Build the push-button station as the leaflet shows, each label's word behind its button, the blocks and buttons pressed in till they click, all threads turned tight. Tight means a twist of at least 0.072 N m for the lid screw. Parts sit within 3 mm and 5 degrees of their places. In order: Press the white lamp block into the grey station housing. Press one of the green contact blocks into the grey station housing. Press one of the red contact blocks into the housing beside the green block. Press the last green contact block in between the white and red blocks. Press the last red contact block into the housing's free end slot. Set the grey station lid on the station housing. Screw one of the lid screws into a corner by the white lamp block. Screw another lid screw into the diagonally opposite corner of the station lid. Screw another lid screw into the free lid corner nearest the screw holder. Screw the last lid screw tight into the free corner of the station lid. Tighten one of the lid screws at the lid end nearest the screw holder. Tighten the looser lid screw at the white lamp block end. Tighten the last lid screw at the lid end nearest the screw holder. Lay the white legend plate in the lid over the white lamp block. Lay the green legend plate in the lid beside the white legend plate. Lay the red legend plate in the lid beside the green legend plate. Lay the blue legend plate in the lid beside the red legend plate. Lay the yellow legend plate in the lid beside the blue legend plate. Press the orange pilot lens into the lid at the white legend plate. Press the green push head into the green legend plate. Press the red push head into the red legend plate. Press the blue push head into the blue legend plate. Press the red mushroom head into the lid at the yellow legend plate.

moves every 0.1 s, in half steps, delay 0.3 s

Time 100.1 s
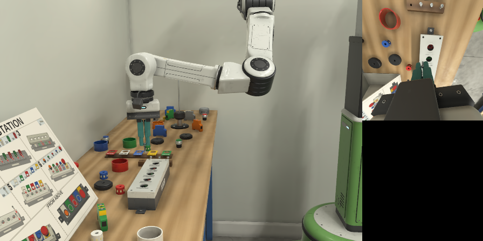C514 R471586518500600500593500538008e556536531

R516502418498418500500
R516506416500422500500
R516508416500432500500
R514510422498446500500
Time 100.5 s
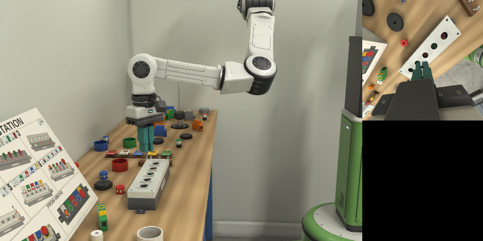C514 R473586504500600500558500581008e554536532

R513512434498466500500
R509516448500486500500
R505518466500496500500
R504516482
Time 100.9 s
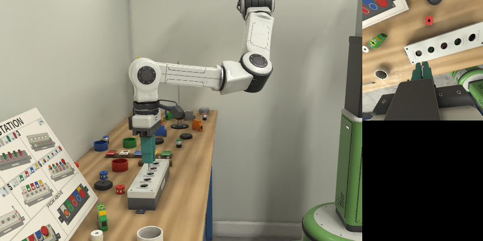C514 R477588485500600500513500599008e550533530

R502510494
hold
hold
hold
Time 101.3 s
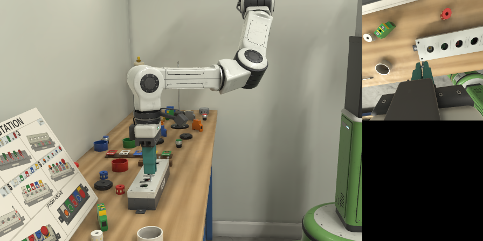C514 R478592480500600500511500599008e547531530

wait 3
R500514500
R500528500
R500528500
R500518500498500500500
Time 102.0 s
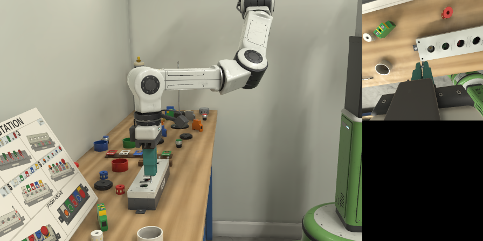C514 R478593479500600500512500599008e547531530

R500510500
R500506500
hold
hold
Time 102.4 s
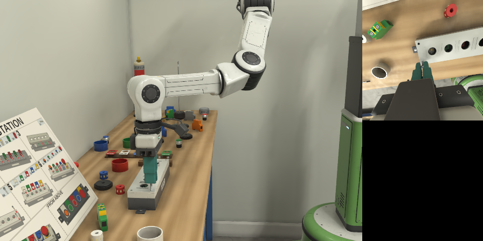C514 R478598480500600500512500599008e546533531

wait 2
R500510500
R500520500
R500520500
R502514500
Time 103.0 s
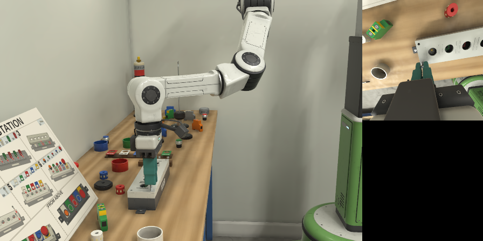C514 R478598479500600500512500599008e546533531

R502510502
R500506502500506500500
R500502500500544500500
R500502500500584500500
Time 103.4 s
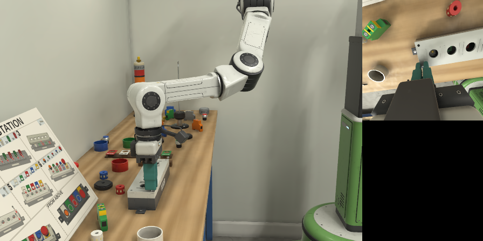C514 R478602479500600500512500599008e545534532

R500502500500602500500
R500502502500606500500
R500502502500608500500
R500502502500608500500
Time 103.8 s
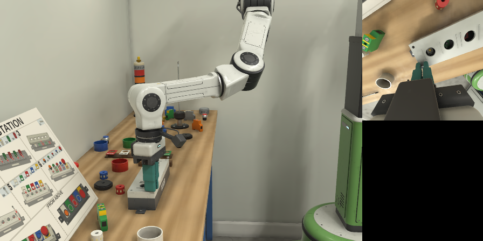C514 R478603479500600500559500581008e546532530

R500502502500606500500
R500502502500606500500
R500500502500606500500
R500500502500606500500
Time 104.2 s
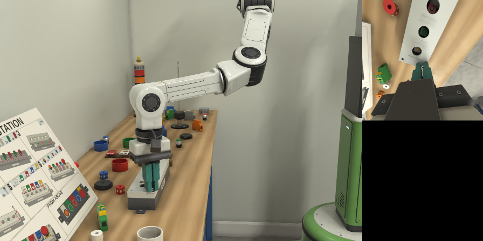C514 R478603479500600500597500524008e548528527

R500500502500606500500
R500500502500608500500
R500500502500608500500
R500500502500606500500
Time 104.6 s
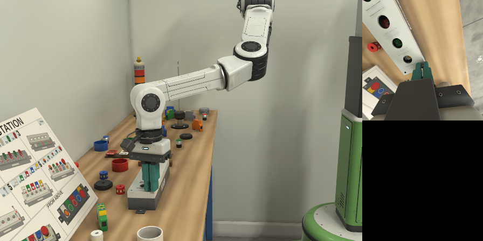C514 R478603479499600500585500447008e548524525

R500500502500606500500e496490494
R500500502500606498500
R500500502500606498500
R500500500500606500500
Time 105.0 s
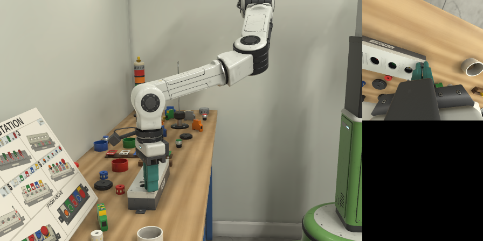C514 R478603479499600500511500401008e548520523

R500500500500606500500
R500500500500606500500
R500500502500606500500
R500500502500606500500
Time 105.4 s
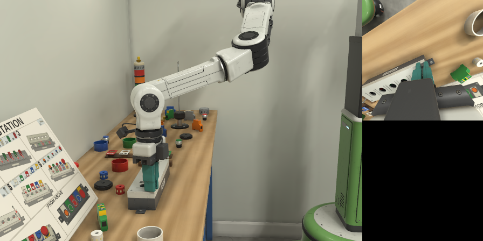C514 R478603479500600500445500416008e548517522

R500500500500606500500e498496498
R500500500500606500500
R500500500500606500500
R500500500500606500500
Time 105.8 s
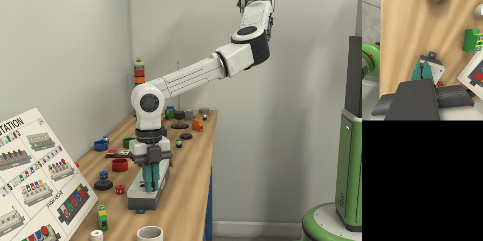C514 R478603479500600500400500491008e548515521

R500500500500606500500
R500500500500600498510
R500500500500570498508
R500500500500536500500
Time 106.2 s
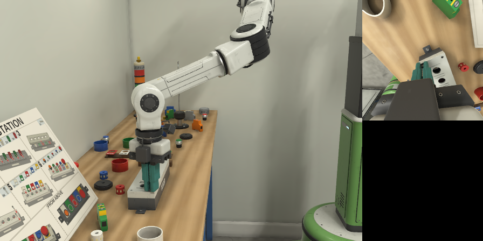C514 R478603479500600500418500557008e547512520

R500500500500514500500
R500498500
hold
hold
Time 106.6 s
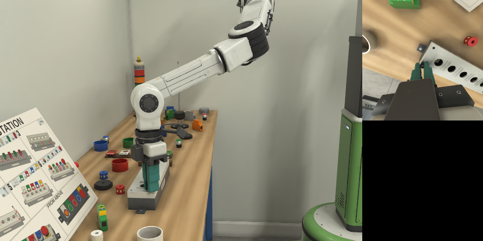C514 R478603480500600500450500587016e546511520

hold
hold
R500500500500454500500
R500500500500408500500e504510504
R500500500500392500500
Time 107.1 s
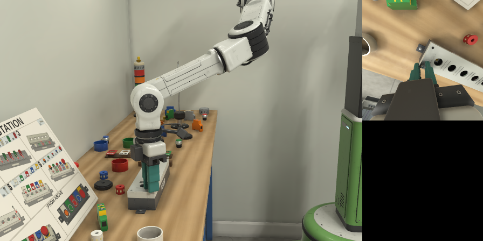C514 R478603480500600500450500587016e546511520

R500500500500392500500
R500500500500390500500
R502500502500390500500e506516504
R502498500500390500500
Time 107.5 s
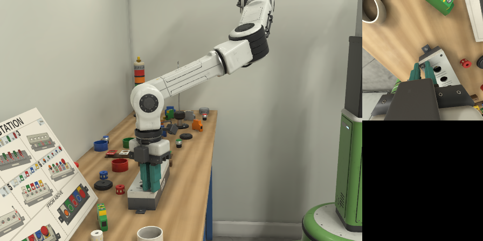C514 R478603479500600500402500521016e546513521

R500498500500390500500
R500500500500392500500
R500500500500392500500
R500498500500390500500e504518508
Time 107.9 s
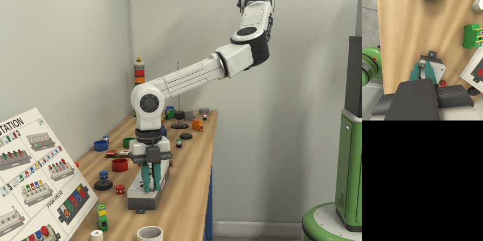C514 R478603479500600501413500451016e547516521

R500500502500390500500
R500500502500390500500
R500500500500390500500
R500500500500390498500
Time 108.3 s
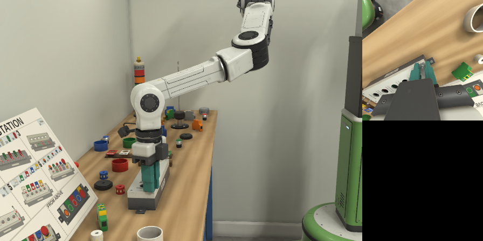C514 R478603480500600501477500403016e548519523

R500498500500392500500
R500500500498392500500
R502500500500390500500
R500500500500390500500
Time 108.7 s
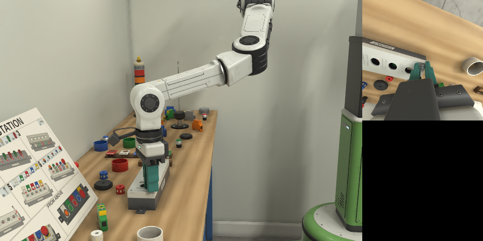C514 R478603480500600500555501417016e548522524

R500500500500390500500
R500498500500390500500e494524514
R500500500500390500500
R500500500500392498500
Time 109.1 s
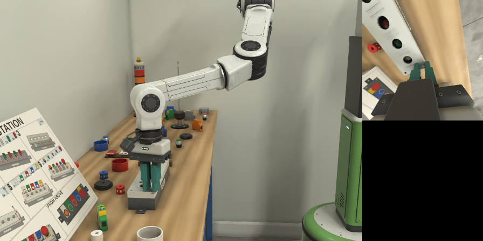C514 R478603480500600500599500484016e548526526

R500500500500392498500
R500500500500390500500
R500500502500390500500
R500498502500392500500
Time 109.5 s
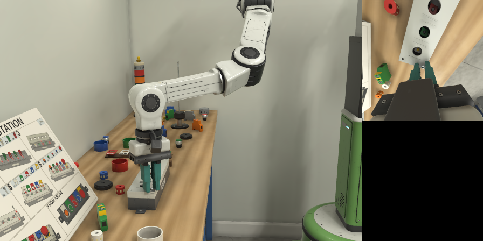C514 R478603479500600500579500561016e546530529

R500500502500398500484
R500500500500428500500
R500500500500462500500
hold
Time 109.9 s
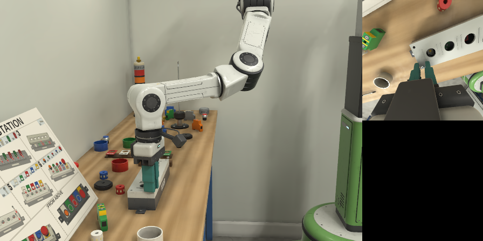C514 R478603480500600500504500600016e545534532

hold
hold
R500498500500500500500
hold
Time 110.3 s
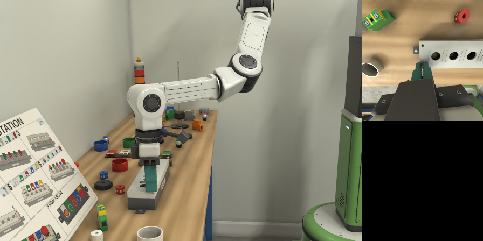C514 R478603479500600500494500600008e544535533

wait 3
R500496502
hold
hold
R500496502500546500500
R500496502500590500500
R500496502500608500500
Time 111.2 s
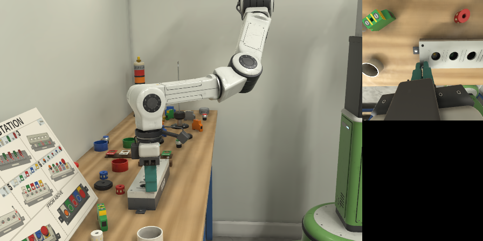C514 R478603479500600500494500600008e544535533

R500496502500610500500
R500496502500610500500
R500496502500610500500
R500496502500610500500
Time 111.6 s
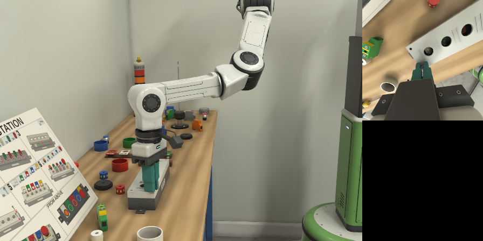C514 R478603479500600500562500578008e546532530

R500496500500610500500
R500496500500608500500
R498496500500608500500
R498496502500610500500
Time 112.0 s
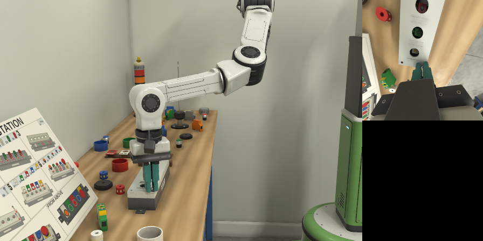C514 R478603480500600500600500497008e547528528

R498496502500610500500
R498496502500608500500
R498496500502608500500
R498496502502610500500
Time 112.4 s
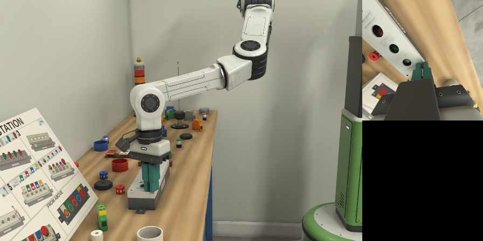C514 R478603480500600500574500432008e548524525

R498496502500610502500
R498496502500608502500
R498496502500608500500
R498496502502608500500
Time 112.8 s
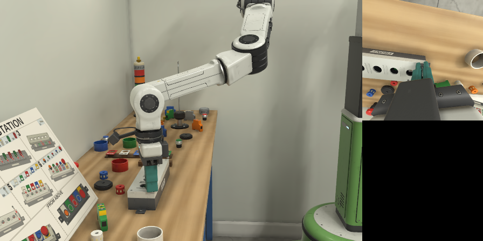C514 R478603479500600500501500400008e548520523

R498496502502610500500
R498496502500610500500
R498496502500608500500e500492496
R498496502502608500500
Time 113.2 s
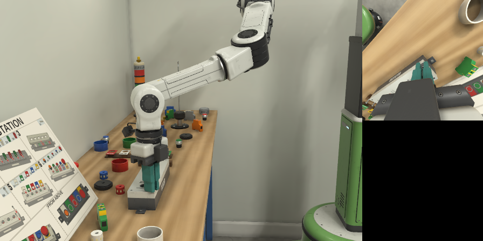C514 R478603479500600500428500431008e547516522

R498496502502610500500
R498496502500610500500
R500496502500610500500
R500496502500608500500
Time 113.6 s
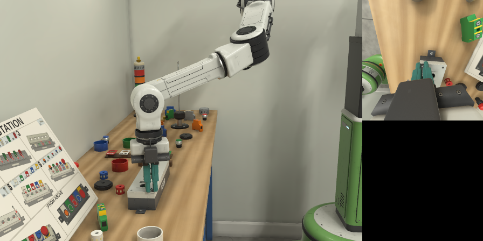C514 R478603479500600500400500505008e547514521

R500496502500602500510
R500496502500572500508
R500496502500536500500
R500496502500514500500
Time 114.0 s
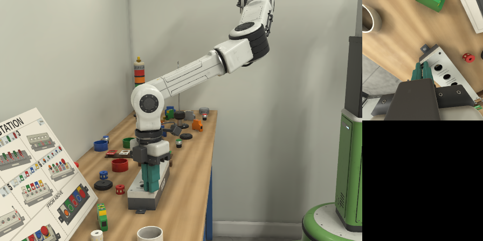C514 R478603479500600500434500575008e546511520

hold
hold
hold
hold
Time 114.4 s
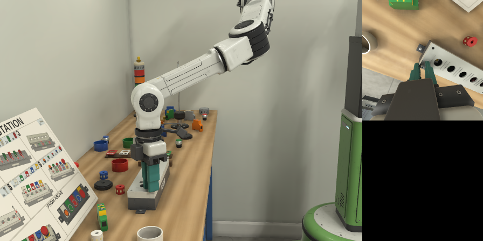C514 R478603480500600500448500585016e547511520

hold
hold
R500500500
hold
R500500500
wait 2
R500500500500454500500e502510504
R500500500500410500500
R502500500500392500500
R502498500500392500500
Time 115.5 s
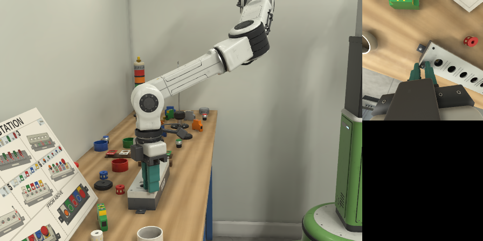C514 R478603480500600500437500577016e547512520

R500498502500392500500
R500500502500392500500
R500500500500392500500e502516506
R500498498500390500500
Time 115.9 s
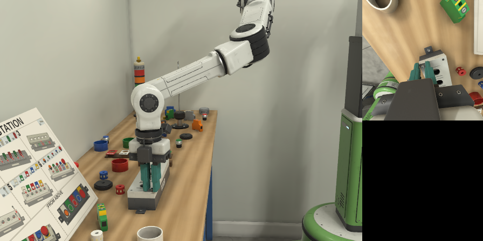C514 R478603480500600500400500508016e547513521

R500500502500390500500
R500500500500392500500
R500500500500392502500
R500500500500392500500
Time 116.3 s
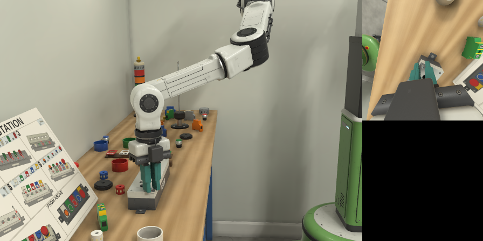C514 R478603480501600500426501433016e547516522

R500500502500392500500e502520508
R500498500500390500500
R502500500500390500500
R500498500498392500500
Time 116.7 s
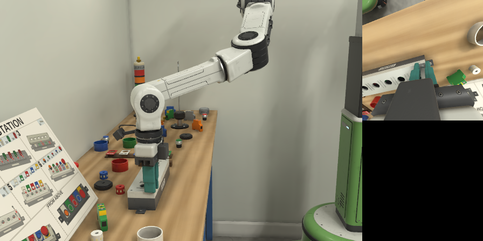C514 R478603480500600501508501400016e548520523

R500500500500392500500
R500500500500392500500
R500500500500392500500
R500500502500392500500
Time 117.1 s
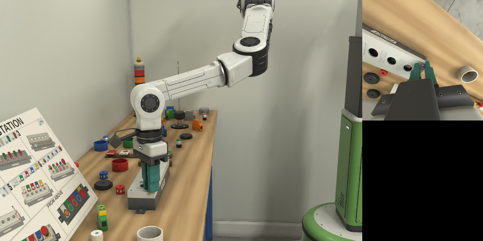C514 R478603480500600500572500430016e548523525

R500498500500390500500
R500498500500390500500
R500500500500392498500
R500500500500392498500
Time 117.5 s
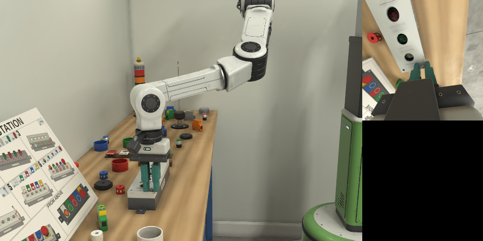C514 R478603480499600500599501515016e548527527

R500500502500392500500
R502500500500392500500
R500500500500392500500
R500500500500398500484
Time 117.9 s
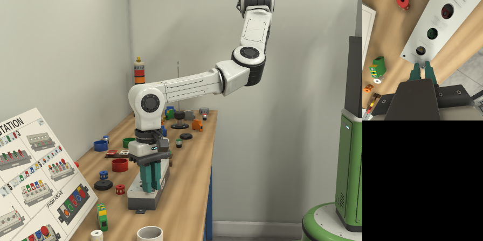C514 R478603480500600500565500576016e547530529

R500500502500428500500
R500500500500464500500
R500500500500486500500
hold
